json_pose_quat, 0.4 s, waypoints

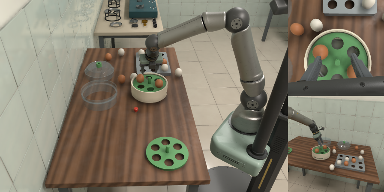R 557 116 146, 31 -29 -91, -68 -73 0, 62. Base. Camera -156 1086 872, 49 -64 -60, -79 -61 0
{"arm": {"position": [0.557, 0.116, 0.146], "rotation": [0.080, 0.908, -0.360, 0.201], "gripper": 0.062}, "base": [0.000, 0.000, 0.000]}

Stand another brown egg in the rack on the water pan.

{"arm": {"position": [0.700, 0.130, 0.130], "rotation": [0.030, 0.852, -0.520, 0.055]}}
